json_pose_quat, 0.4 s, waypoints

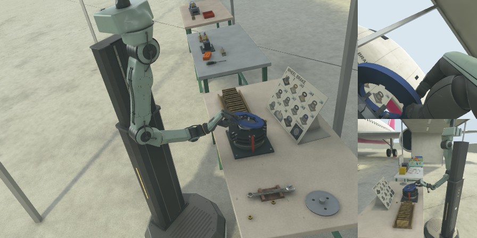R 306 330 191, 80 51 -31, 11 39 91, 0, tips 23 43 148, 22 68 150, 8 54 75, -13 52 68. Base. Camera 1037 -761 1156, -61 56 -56, 75 63 -19
{"arm": {"position": [0.306, 0.330, 0.191], "rotation": [0.350, 0.291, 0.756, 0.470], "gripper": 0.000, "thumb": [0.023, 0.043, 0.148], "index": [0.022, 0.068, 0.150], "middle": [0.008, 0.054, 0.075], "ring": [-0.013, 0.052, 0.068]}, "base": [0.000, 0.000, 0.000]}

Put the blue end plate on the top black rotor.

{"arm": {"position": [0.304, 0.323, 0.173], "rotation": [0.347, 0.299, 0.733, 0.504], "thumb": [0.027, 0.074, 0.135], "index": [0.028, 0.038, 0.135], "middle": [0.008, 0.054, 0.076]}}
